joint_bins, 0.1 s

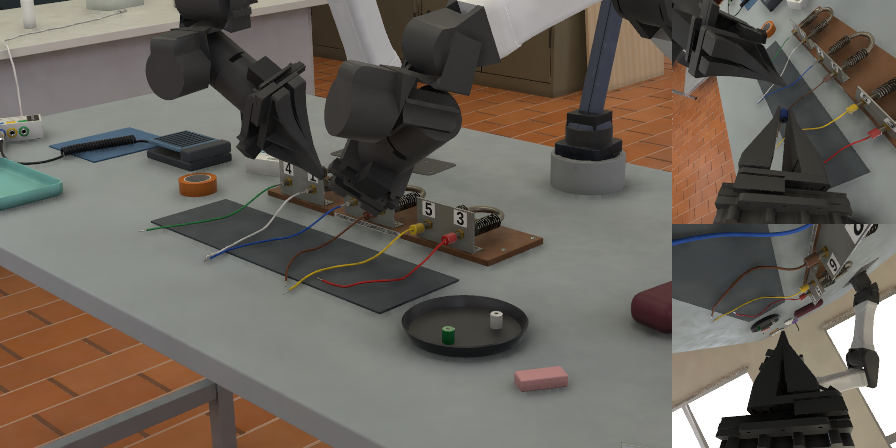R joints 9 27 87 67 32 -68, 406 -123 919, -14 83 -54, -95 5 32, 0. L joints 24 42 67 53 35 67, 423 -44 959, -18 -81 -55, -61 53 -59, 11. Camera 1302 758 1293, -68 -65 -33, -68 73 -4

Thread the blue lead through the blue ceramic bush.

128 128 128 128 128 128 0 128 128 128 127 128 129 25
